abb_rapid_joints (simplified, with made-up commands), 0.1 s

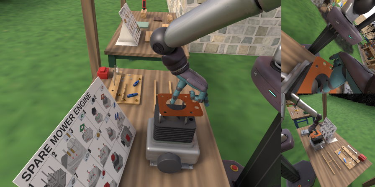R joints -46 57 -55 104 42 86 149, 381 52 234, 2 8 -100, -100 1 -2, 71, tips 15 -12 123, 15 106 124, 6 44 74, -10 40 66, -21 39 60. Torso joints 785. Base. Camera 530 558 628, 3 -81 -59, -100 -6 3
MoveAbsJ [-46.3,56.5,-54.9,103.6,41.7,86.4,149.2], v10, fine, tool0;
g_MoveTo 71.3;
Set_thumb [15.2,-11.5,123.1];
Set_index [15.3,106.0,123.6];
Set_middle [6.2,43.6,74.2];
Set_ring [-9.8,40.3,65.9];
Set_little [-21.1,39.1,59.7];
Set_torso [784.5];
Set_base [0.0,0.0,0.0];

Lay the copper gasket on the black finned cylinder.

MoveAbsJ [-46.1,56.3,-55.5,101.7,41.0,87.8,150.3], v80, fine, tool0;
g_MoveTo 65.0;
Set_thumb [15.2,-2.6,124.1];
Set_index [15.3,101.0,124.6];
Set_middle [6.3,43.6,74.3];
Set_ring [-9.9,40.6,65.6];
Set_little [-20.9,39.0,59.8];
Set_base [0.0,0.1,0.0];
